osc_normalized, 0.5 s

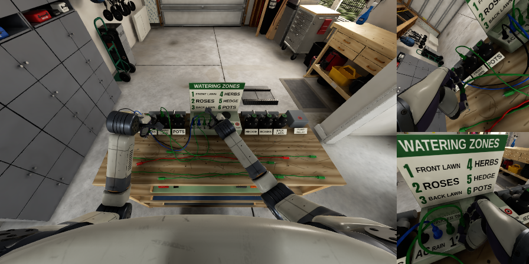R 626 -68 942, 35 48 -81, 82 -58 1, 8, tips 20 30 106, 18 63 108, 6 45 62, -10 43 55, -22 42 51. L 496 237 1019, 0 12 -99, -100 0 0, 3, tips 17 -34 106, 18 -58 108, 6 -45 63, -10 -43 56, -22 -42 51. Base. Head 0 53. Camera 124 -1 1523, 60 0 -80, 0 -100 0

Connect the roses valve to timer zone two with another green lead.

[-0.005, -0.010, 0.091, -0.444, 0.339, 0.000, 0.82, -0.014, 0.002, 0.000, 0.000, 0.000, 0.000, 0.000, -0.013, 0.073, 0.001, -0.014, 0.054, 0.002, -0.009, 0.040, 0.000, 0.000, 0.000, 0.000, 0.000, 0.000, 1.00, 0.000, 0.000, 0.000, 0.000, 0.000, 0.000, 0.000, 0.000, 0.000, 0.000, 0.000, 0.000, 0.000, 0.000, 0.000, 0.000, 0.000, 0.000, 0.000, 0.000]
